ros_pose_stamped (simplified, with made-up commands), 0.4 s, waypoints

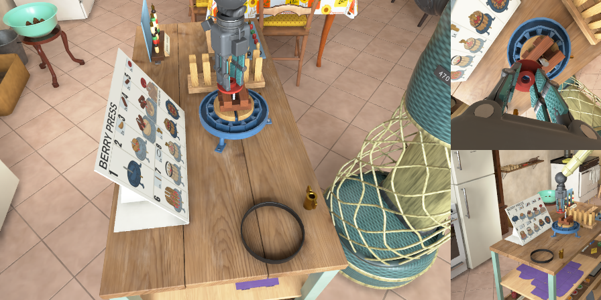R 692 -211 227, 1 0 -100, -97 -25 -1, 29. Base. Camera 909 414 726, -19 -61 -77, -95 32 -1
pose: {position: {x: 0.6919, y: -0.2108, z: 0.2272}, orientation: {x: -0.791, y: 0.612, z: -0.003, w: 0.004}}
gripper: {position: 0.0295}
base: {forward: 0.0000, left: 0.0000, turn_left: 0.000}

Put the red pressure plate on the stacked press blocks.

pose: {position: {x: 0.6664, y: -0.2509, z: 0.2301}, orientation: {x: -0.807, y: 0.590, z: 0.001, w: 0.001}}
gripper: {position: 0.0203}
base: {forward: 0.0000, left: 0.0000, turn_left: 0.001}
